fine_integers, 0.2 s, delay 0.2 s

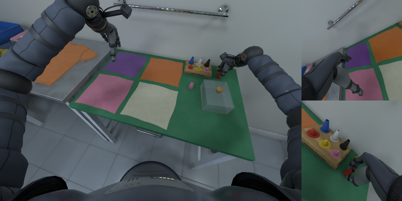R 672 -452 794, 0 0 -100, 99 -16 0, 14, tips 15 31 124, 24 61 125, 6 60 125, -10 41 57, -21 41 52. L 600 146 994, 0 0 -100, -100 0 0, 96, tips 15 12 123, 21 -106 124, 4 -106 125, -13 -107 122, -28 -104 102. Base. Head -1 54. Camera 124 -1 1270, 59 -1 -81, -2 -100 0
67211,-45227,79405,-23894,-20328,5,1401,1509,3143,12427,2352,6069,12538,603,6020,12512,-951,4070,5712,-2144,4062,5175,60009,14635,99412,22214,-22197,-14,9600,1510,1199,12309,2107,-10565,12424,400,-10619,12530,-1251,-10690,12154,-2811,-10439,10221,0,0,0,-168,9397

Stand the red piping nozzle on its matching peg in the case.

67280,-45051,83542,-23899,-20331,-7,23,1620,4237,12127,2255,5502,12355,607,5616,12329,-1049,4274,5586,-2147,4172,5052,60009,14650,99419,22215,-22197,-8,9600,1510,1199,12309,2107,-10565,12424,400,-10619,12530,-1251,-10691,12154,-2811,-10439,10221,9,-1,-1,-168,9397
